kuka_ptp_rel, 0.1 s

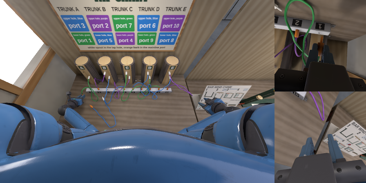R joints 62 -7 138 30 -106 -90, 332 -462 1136, 59 -9 -80, 53 -71 47, 37. L joints 55 -2 97 43 -67 116, 450 498 979, 77 1 -63, 2 100 4, 15. Torso joints 831. Base. Head 0 62. Camera 95 0 1738, 47 0 -88, 0 -100 0

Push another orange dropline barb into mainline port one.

L: PTP_REL {A1 -0.57, A2 0.67, A3 -3.30, A4 3.57, A5 2.74, A6 -2.79}
L: GRIP(0.0)
